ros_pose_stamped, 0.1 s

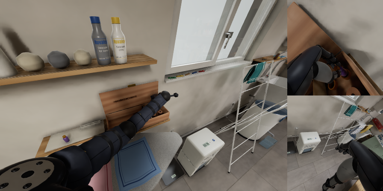R 334 -511 1442, 0 0 -100, 100 0 0, 96, tips 15 -12 123, 21 106 124, 4 106 125, -13 107 122, -28 104 102. L 754 219 1058, 14 13 -98, -74 -65 -19, 8, tips 15 -34 125, 24 -56 126, 7 -58 125, -10 -43 56, -22 -42 51. Base. Head 26 34. Camera 130 38 1580, 74 36 -56, 44 -90 0
right_pose: {position: {x: 0.3345, y: -0.5113, z: 1.4416}, orientation: {x: -0.707, y: -0.707, z: 0.000, w: 0.000}}
right_gripper: {position: 0.0960}
right_thumb: {thumb_x: 0.0149, thumb_y: -0.0120, thumb_z: 0.1231}
right_index: {index_x: 0.0211, index_y: 0.1056, index_z: 0.1242}
right_middle: {middle_x: 0.0039, middle_y: 0.1063, middle_z: 0.1253}
right_ring: {ring_x: -0.0125, ring_y: 0.1067, ring_z: 0.1216}
right_little: {little_x: -0.0282, little_y: 0.1044, little_z: 0.1022}
left_pose: {position: {x: 0.7544, y: 0.2187, z: 1.0582}, orientation: {x: -0.908, y: 0.409, z: -0.037, w: 0.088}}
left_gripper: {position: 0.0077}
left_thumb: {thumb_x: 0.0152, thumb_y: -0.0342, thumb_z: 0.1245}
left_index: {index_x: 0.0237, index_y: -0.0561, index_z: 0.1262}
left_middle: {middle_x: 0.0065, middle_y: -0.0577, middle_z: 0.1252}
left_ring: {ring_x: -0.0102, ring_y: -0.0428, ring_z: 0.0560}
left_little: {little_x: -0.0220, little_y: -0.0420, little_z: 0.0506}
base: {forward: 0.0000, left: 0.0000, turn_left: 0.000}
head: {pan: 0.451, tilt: 0.599}

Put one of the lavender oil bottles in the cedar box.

right_pose: {position: {x: 0.3344, y: -0.5111, z: 1.4417}, orientation: {x: -0.707, y: -0.707, z: 0.000, w: 0.000}}
left_pose: {position: {x: 0.7536, y: 0.2181, z: 1.0532}, orientation: {x: -0.908, y: 0.409, z: -0.038, w: 0.088}}
left_gripper: {position: 0.0000}
left_thumb: {thumb_x: 0.0160, thumb_y: -0.0455, thumb_z: 0.1207}
left_index: {index_x: 0.0221, index_y: -0.0492, index_z: 0.1238}
left_middle: {middle_x: 0.0062, middle_y: -0.0532, middle_z: 0.1231}
left_ring: {ring_x: -0.0105, ring_y: -0.0423, ring_z: 0.0558}
left_little: {little_x: -0.0216, little_y: -0.0420, little_z: 0.0505}
base: {forward: 0.0000, left: 0.0001, turn_left: 0.000}
head: {pan: 0.449, tilt: 0.600}
